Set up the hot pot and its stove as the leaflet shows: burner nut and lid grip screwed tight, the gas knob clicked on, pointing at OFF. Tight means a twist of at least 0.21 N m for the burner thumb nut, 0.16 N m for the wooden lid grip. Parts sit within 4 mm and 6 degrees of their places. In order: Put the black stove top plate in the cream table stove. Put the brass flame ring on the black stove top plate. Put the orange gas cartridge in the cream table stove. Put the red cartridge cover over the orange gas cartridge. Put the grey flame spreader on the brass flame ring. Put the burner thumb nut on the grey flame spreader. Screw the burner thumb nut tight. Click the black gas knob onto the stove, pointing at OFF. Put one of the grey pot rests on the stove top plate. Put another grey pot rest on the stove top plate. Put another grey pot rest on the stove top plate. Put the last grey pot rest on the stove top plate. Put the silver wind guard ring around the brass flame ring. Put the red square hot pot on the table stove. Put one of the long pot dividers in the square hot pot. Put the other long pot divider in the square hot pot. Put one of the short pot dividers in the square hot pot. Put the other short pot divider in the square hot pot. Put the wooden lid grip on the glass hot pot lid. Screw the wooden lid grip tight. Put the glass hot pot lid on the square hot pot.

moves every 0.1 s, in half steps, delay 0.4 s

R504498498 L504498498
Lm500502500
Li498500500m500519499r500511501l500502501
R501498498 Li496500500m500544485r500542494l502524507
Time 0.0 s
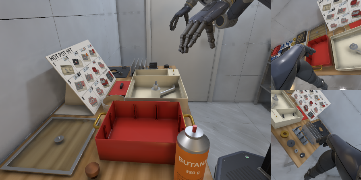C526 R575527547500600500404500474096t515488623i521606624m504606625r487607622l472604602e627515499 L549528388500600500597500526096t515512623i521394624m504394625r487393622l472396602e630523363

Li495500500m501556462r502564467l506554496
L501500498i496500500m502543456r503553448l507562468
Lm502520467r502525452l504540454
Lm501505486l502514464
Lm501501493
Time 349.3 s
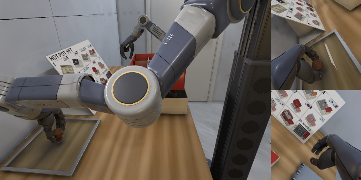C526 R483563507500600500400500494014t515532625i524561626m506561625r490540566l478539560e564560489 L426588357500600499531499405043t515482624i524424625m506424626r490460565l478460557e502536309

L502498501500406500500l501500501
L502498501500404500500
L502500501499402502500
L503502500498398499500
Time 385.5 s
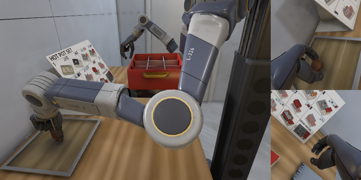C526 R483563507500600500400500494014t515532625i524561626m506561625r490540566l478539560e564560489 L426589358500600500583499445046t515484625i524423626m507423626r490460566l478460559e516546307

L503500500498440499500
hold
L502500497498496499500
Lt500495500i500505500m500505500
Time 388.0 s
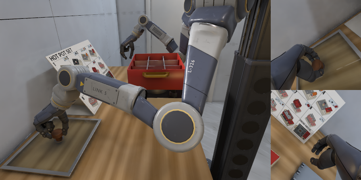C526 R483563507500600500400500494014t515532625i524561626m506561625r490540566l478539560e564560489 L426589358500600500600500493028t520475624i524432625m504433625r490459558l478459553e518552314

hold
L503498500500502500500t493463484m502517492r499498499
hold
Lt492463484r500499500
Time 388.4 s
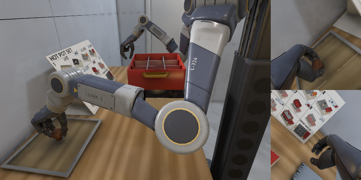C526 R483563507500600500400500494014t515532625i524561626m506561625r490540566l478539560e564560489 L426589358499600500595500468028t520475624i524432625m504433625r490458556l478458551e518550310

hold
Lt491463484m500517493
hold
hold
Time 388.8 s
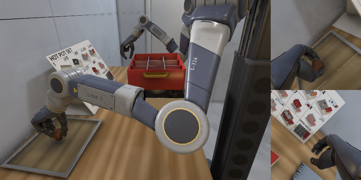C526 R483563507500600500400500494014t515532625i524561626m506561625r490540566l478539560e564560489 L426589358500600500595500468028t520475624i525432625m505433625r490457556l478458551e518550310

Lt492463484m501519492
hold
Lt497474492i498514496m501514495
Lt498492498i499504499m500504499
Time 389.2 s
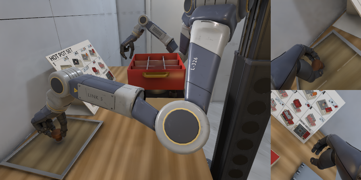C526 R483563507500600500400500494014t515532625i524561626m506561625r490540566l478539560e564560489 L426589358500600500595500468028t517475624i525432625m505432626r490457556l478458551e518550310

Lt501501500i500499500m499500500
Lt501502500i500497500m499498500
Lt500503500i500496500m499497500
Lt500504500i500496500m500496500
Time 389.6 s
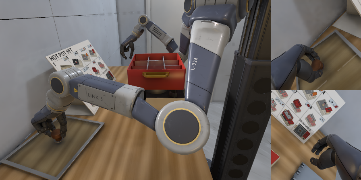C526 R483563507500600500400500494014t515532625i524561626m506561625r490540566l478539560e564560489 L426589358499600500595500468029t516476624i525432625m506431626r490457556l478458551e518550310

Lt499508500i499493500m501491499r500500503l500501501
L501498498t499505500m501494499r500503506l501502505
Lr500502504l500501504
Lt499500500m501500500r500502506l500501503
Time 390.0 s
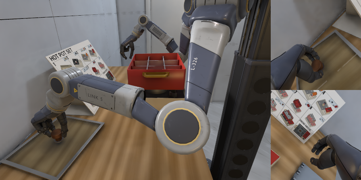C526 R483563507500600500400500494014t515532625i524561626m506561625r490540566l478539560e564560489 L426589358500600500594500467036t517479624i525428626m504428626r490457556l478458551e518550310

L501500498500502500500r500501505l501502503
L503500500500506500500l501502503e496492492
L503502500500514500500
L503504500500524500500
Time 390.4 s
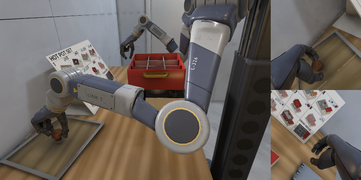C526 R483563507500600500400500494014t515532625i524561626m506561625r490540566l478539560e564560489 L426589358500600500594500467047t515484624i524423626m506422625r490460562l478460555e518550310

L501506498500530500500l500499501
L501506498500532500500
L502506501500534500500
L503506502500536500500l500500501
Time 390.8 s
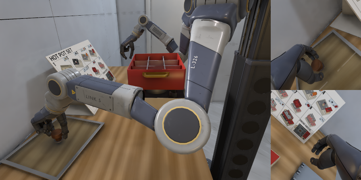C526 R483563507500600500400500494014t515532625i524561626m506561625r490540566l478539560e564560489 L426590358500600500589500454047t515484624i524423626m506422625r490460566l479462558e517548308

L503506500500536500500
L501504498502530501500
L503504500502522501500
L503502500500516500500
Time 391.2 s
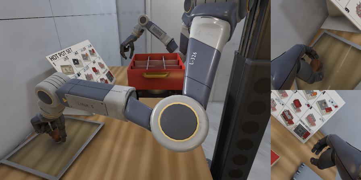C526 R483563507500600500400500494014t515532625i524561626m506561625r490540566l478539560e564560489 L426592358500600499573500432047t515484624i524423626m506422625r490460566l478461559e515545307

L501500498500508500500
L501500498500504500500
hold
hold
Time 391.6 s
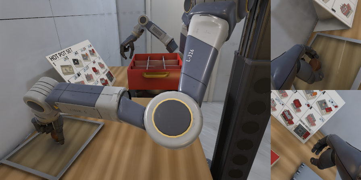C526 R483563507500600500400500494014t515532625i524561626m506561625r490540566l478539560e564560489 L426592358500600500562500421047t515484624i524423626m506422625r490460566l478461559e512543307

Lt500495500i500505500m500505500
hold
Li500505500m500505500
Lt500496500i500506500m500505500
Lt500496500i500506500m500505500
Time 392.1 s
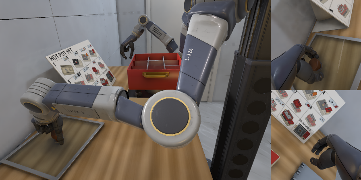C526 R483563507500600500400500494014t515532625i524561626m506561625r490540566l478539560e564560489 L426593358500600500561500421047t515484624i524423626m506422625r490460566l478461559e512543307

Lt500496500i500506500m500505500
Lt500495500i500506500m500505500
Lt500495500i500506500m500505500
L502500501t500495500i500506500m500505500
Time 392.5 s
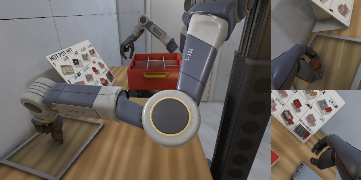C526 R483563507500600500400500494014t515532625i524561626m506561625r490540566l478539560e564560489 L426592358500600500561500421034t515479625i524431626m506430625r490460566l478461559e512543307

Lt500494500i499506500m500501500
Lt500497500m500499500
Lt500491498i499504498m500504498l501499499
Lt501484495i499508497m500508497r500500497l501499498
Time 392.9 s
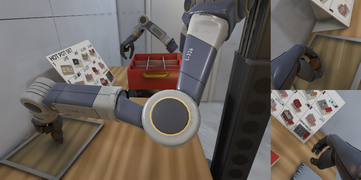C526 R483563507500600500400500494014t515532625i524561626m506561625r490540566l478539560e564560489 L426592358500600500561500421024t515475625i524437626m506435626r490460566l478461559e512543307

Lt502479493i498510496m500510496l501499497
Lt501486496i499506498m500508497r500500497
Lr500500497l501500498
Lr500500497l500500498
Ll500500498
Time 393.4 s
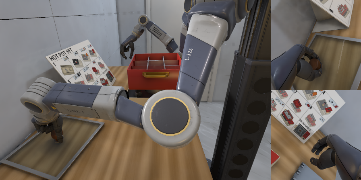C526 R483563507500600500400500494014t515532625i524561626m506561625r490540566l478539560e564560489 L426593358500600500561500421020t515472624i524440625m506435625r490460564l479460558e512543307

Lr500500497l500500498
hold
Lr500499497l500499498
hold
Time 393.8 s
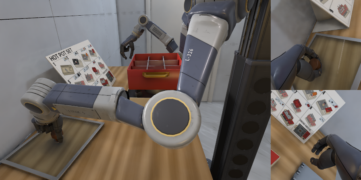C526 R483563507500600500400500494014t515532625i524561626m506561625r490540566l478539560e564560489 L426593358499600500561501421020t515472624i524440625m507435625r490460559l479460554e512543307

L501500498
Lm499509497r500499499l500499498
hold
Lr500499499
Lt501486496i499506498m500510496r500499499
L501488498t502485496i499507498r499498499e493488492
L501468498t502483495i498508498m500511496
L507438500t502482494m499512495
L517414500i498509497
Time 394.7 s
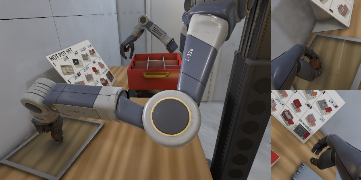C526 R483563507500600500400500494014t515532625i524561626m506561625r490540566l478539560e564560489 L426593358499600500561501421019t515472624i524440625m506435625r490459556l478459551e512543307

L530400497t501483495
L539400494e506470469
L544404495e508468469
L545406496e506468472
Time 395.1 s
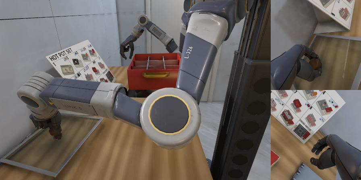C526 R483563507500600500400500494014t515532625i524561626m506561625r490540566l478539560e564560489 L428582358500600500561500421019t516471623i523439626m506435626r489457556l478458551e512540303

L545406496e505468474
L548406496501498498500e502468477
L555410504500494500500e504468478
L564418515500490500500e504472481
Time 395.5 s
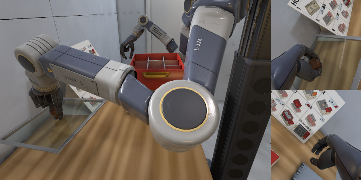C526 R483563507500600500400500494014t515532625i524561626m506561625r490540566l478539560e564560489 L437561356499600500561500421018t515471623i524439625m505436626r489457556l478458551e514533297

L572436531500484500500e504478485
L579456545501476498500e503486490
L582474554501470498500e492488497
L580486557500468500500
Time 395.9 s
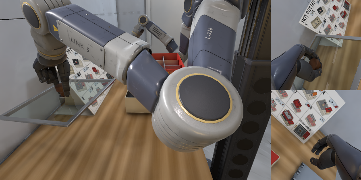C526 R483563507500600500400500494014t515532625i524561626m506561625r490540566l478539560e564560489 L448542357499600500565500424018t515471623i524439625m505436626r489457556l478458551e516527292

L572494554500470500500
L558496546500474500500
L542496534502482501500
L527496520503488500500
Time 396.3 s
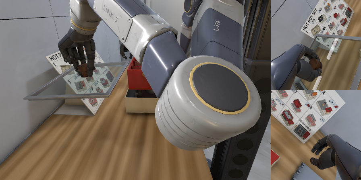C526 R483563507500600500400500494014t515532625i524561626m506561625r490540566l478539560e564560489 L466536368499600500579500439018t515471623i524439625m505436626r489457556l478458551e514524291

L514496508501494498500
hold
L503496500
hold
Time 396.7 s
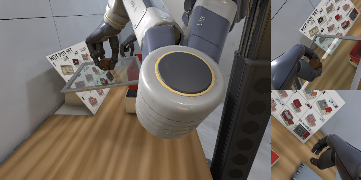C526 R483563507500600500400500494014t515532625i524561626m506561625r490540566l478539560e564560489 L475536376499600500588501452018t515471623i524439625m505436626r489457556l478458551e507522294

Lt500484496m500512494
B497497495
B488491483
B476483468
B465476454
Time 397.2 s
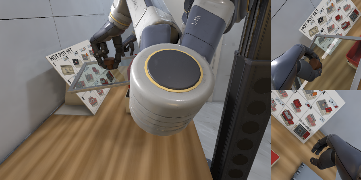C526 R483563507500600500400500494014t515532625i524561626m506561625r490540566l478539560e564560489 L476536376499600500588501452018t515471623i524439625m505436626r489457556l478458551e507522294

B457470444
B453468439
B453468439
B457471443
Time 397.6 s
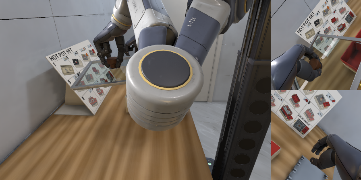C526 R503563519501600500400501503014t515532625i524561626m506561625r490540566l478539560e583560494 L484537390500600501583501444018t514471624i524440625m505435626r489457556l478458551e508522306

L495498494 B464475451
B473481463
B484489479
hold
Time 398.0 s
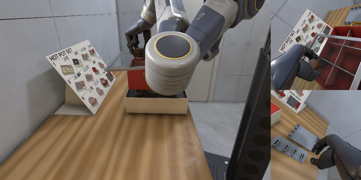C526 R547563539500600500402500520014t515532625i524561626m506561625r490540566l478539560e624560501 L507536414499600500573501431018t514471624i524440625m506435626r489457556l478458551e516522329

hold
Lt502484495m500513493
hold
hold
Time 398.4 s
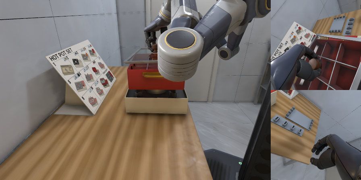C526 R572563546500600500404500529014t515532625i524561626m506561625r490540566l478539560e641560501 L520536425499600500566501425018t514471624i524440625m506435626r489457556l478458551e520522337

hold
Lt502484496i498510497m500506498
hold
hold
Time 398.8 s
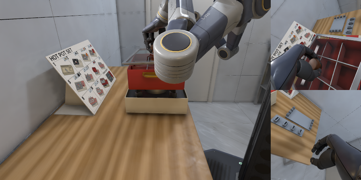C526 R570563545501600500404501529014t515532625i524561626m506561625r490540566l478539560e640560501 L518536425500600501566501425017t515470623i524439625m506438624r489457556l478458551e520522337

hold
L504496498500494503500
L505496496501490506500
L502498497500486507500
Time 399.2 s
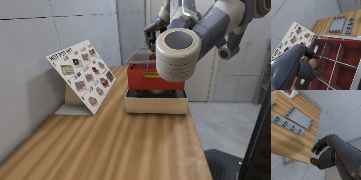C526 R571563545500600500404500529014t515532625i524561626m506561625r490540566l478539560e640560501 L519536425499600501566501425017t515470624i524439625m506438624r489457556l478458551e520522337

L502500497500486507500
L504498498501488506500
L502498497500492503500
L503506500
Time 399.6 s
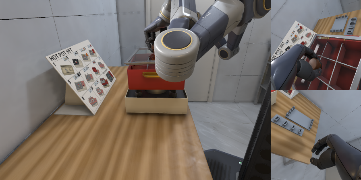C526 R571563545500600500404500529014t515532625i524561626m506561625r490540566l478539560e640560501 L519536424496600501571503430017t515470624i524439625m506437624r489457556l478458551e519521338

L503514500499500502500
L504516498
L502516497
L501516498
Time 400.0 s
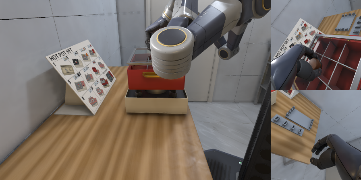C526 R571563545500600500404500529014t515532625i524561626m506561625r490540566l478539560e640560501 L519538424494600500575505434017t515470624i524439625m506438624r489457556l478458551e518521340

L501512498
L503504500
hold
hold
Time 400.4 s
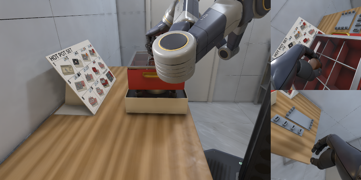C526 R571563545500600500404500529014t515532625i524561626m506561625r490540566l478539560e640560501 L519542424493600500575505434017t515470624i524439625m506438624r489457556l478458551e520524338

L501498498
L501502498t501489497i499508497m500506498
Lt500496499i500503499m500502499
Lt500501500i500499500m500499500
Lt500502500i500498500m500498500
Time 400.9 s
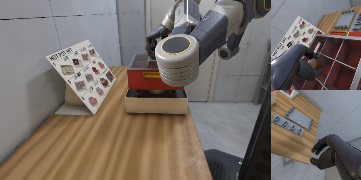C526 R571563545500600500404500529014t515532625i524561626m506561625r490540566l478539560e640560501 L519543424493600500575505434017t515470624i524439625m506438624r489457556l478458551e521525338

Lt500504500i499497500m500497500
Lt500505501i499496500m500496500
Lt500515501i500484500m500488501r500502504l500501504
Lt500519501i500485500m500487501r500501503l500501503
Lt500521501r500502507l501502506
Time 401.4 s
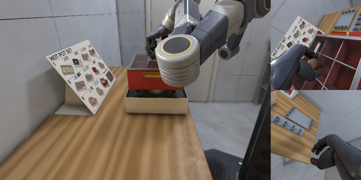C526 R571563545500600500404500529014t515532625i524561626m506561625r490540566l478539560e640560501 L519543424493600500575505434020t515471623i524437626m506436624r489457556l478458551e521525338

Lt500518500m500495500r500500504l501501503
Lt500513500r500500504
Lr500500502l500500502
L502500497t501505500r500500502
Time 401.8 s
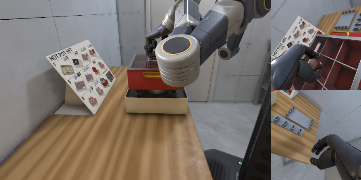C526 R571563545500600500404500529014t515532625i524561626m506561625r490540566l478539560e640560501 L519543424493600500575505434044t515482624i524422626m506424625r490458559l478459554e521525338

L502482497t501502500r500500502
L501460496t501506499i500493500m500492500r500500502l501500502
L495440486t500501500i500491500m500490500e480462500
L486434469501502498500t499499500r500501501e498446469
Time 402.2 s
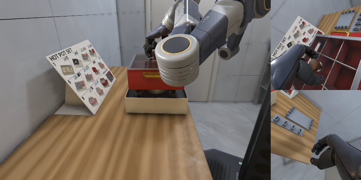C526 R571563545500600500404500529014t515532625i524561626m506561625r490540566l478539560e640560501 L519543424493600500575505434060t515496624i523420626m506421625r490459564l478461558e521525338

L473460440i500496500e545470424
L461490416500504497500e587516408
L455502406500504497500e603544423
L454504408500504497500e598550443
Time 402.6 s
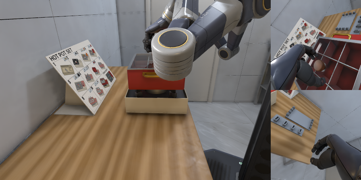C526 R571564545500600500404500529014t515532625i524561626m506561625r490540566l478539560e640560501 L517532421493600500575505434071t515498624i523412626m506412625r490459566l479461559e518517336

L453504410500504497500e583550470
L453504412500504497500e567538481
L455506411500506497500
L456504409
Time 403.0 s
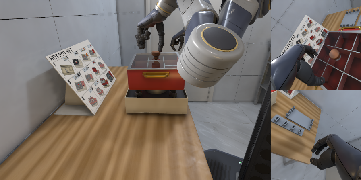C526 R571563545500600500404500529014t515532625i524561626m506561625r490540566l478539560e640560501 L507531401496600500573503432071t515496624i523411626m506411625r490460566l479461559e539524319

L457504408498504499500
L456508409497504498500e523498490
L459524419498504499500
L466544432498504499500e518530513
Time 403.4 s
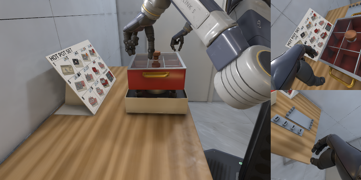C526 R571563545500600500404500529014t515532625i524561626m506561625r490540566l478539560e640560501 L498532384498600501571502429071t515496624i523411626m506411625r490460566l479461559e553531315

L482564461e514558535
L495572486e514572551
L501556498e511560548
L502534501e507534530
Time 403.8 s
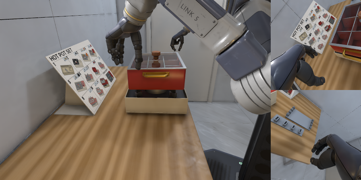C526 R571563545500600500404500529014t515532625i524561626m506561625r490540566l478539560e640560501 L487538363500600500568501427070t515496624i523411626m506411625r490460566l479461559e558534316

L502516501
L503504500500500500500
hold
hold
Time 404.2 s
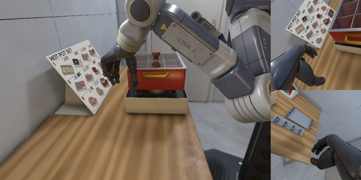C526 R570563545500600500404500529014t515532625i524561626m506561625r490540566l478539560e640560501 L486550362500600500568500427070t515496624i523411626m506411625r490460566l479461559e560546325

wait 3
L504498501
hold
L502498501
hold
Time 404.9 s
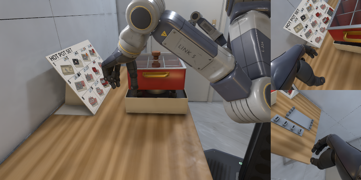C526 R571563545500600500404500529014t515532625i524561626m506561625r490540566l478539560e640560501 L486551362500600500568500427070t515496624i523411626m506411625r490460566l479461559e561547325

hold
hold
hold
hold
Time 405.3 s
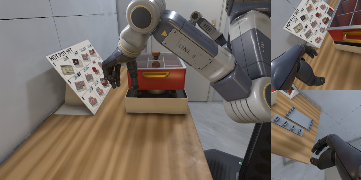C526 R571563545500600500404500529014t515532625i524561626m506561625r490540566l478539560e640560501 L487551362500600500568500427070t515496624i523411626m506411625r490460566l479461559e560547325

hold
hold
hold
hold
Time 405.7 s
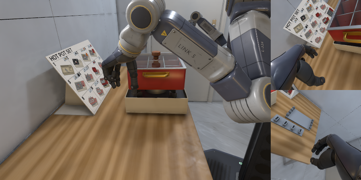C526 R571563545500600500404500529014t515532625i524561626m506561625r490540566l478539560e640560501 L487551362500600500568500427070t515496624i523411626m506411625r490460566l479461559e560547325

hold
hold
hold
hold
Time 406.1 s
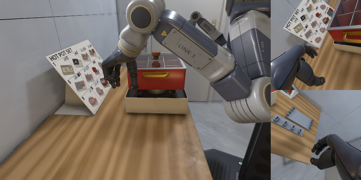C526 R571563545500600500404500529014t515532625i524561626m506561625r490540566l478539560e640560501 L487551362500600500568500427070t515496624i523411626m506411625r490460566l479461559e560547325

done
